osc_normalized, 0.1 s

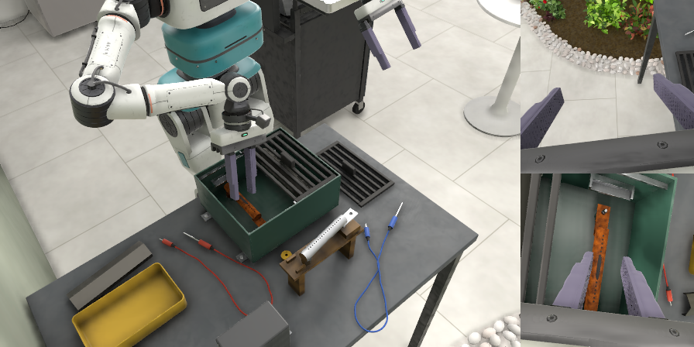R 444 -273 869, 28 -28 -92, -10 -96 26, 40. L 482 303 991, 67 -2 -75, -3 -100 0, 128. Base. Camera 1049 -707 1718, -53 43 -73, 69 72 -7

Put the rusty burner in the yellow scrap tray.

[0.001, 0.001, -0.021, 0.000, 0.000, 0.000, 0.37, 0.000, 0.000, 0.000, 0.000, 0.000, 0.000, -1.00, 0.000, 0.000, 0.000]
